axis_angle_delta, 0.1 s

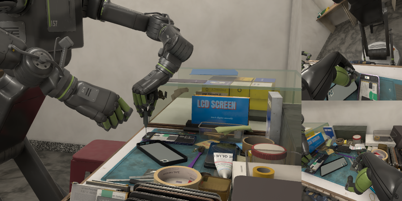R 370 -243 136, 0 65 -76, 100 0 0, 16, tips 17 25 107, 17 69 108, 6 44 74, -10 40 66, -21 39 59. L 369 3 94, -3 8 -100, 82 57 2, 2, tips 17 -34 124, 16 -56 126, 6 -45 62, -10 -44 56, -20 -38 54. Base. Camera 690 -953 349, -29 93 -21, 95 30 -1

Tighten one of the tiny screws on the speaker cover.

right position: 0.0 0.0 0.0; gripper: 1.6; thumb: 0.0 -0.1 0.0; index: 0.0 0.1 0.0; middle: 0.0 0.0 -0.1; little: 0.0 0.0 0.0
left position: 0.0 0.0 0.0; rotation: -0.12 -0.03 0.99 0.2; gripper: 0.0; thumb: 0.2 -1.8 -0.6; index: 0.4 1.9 -0.8; middle: 0.0 0.0 0.0; ring: 0.0 0.0 0.0; little: 0.1 0.0 0.0
base: 0.0 0.0 0.0
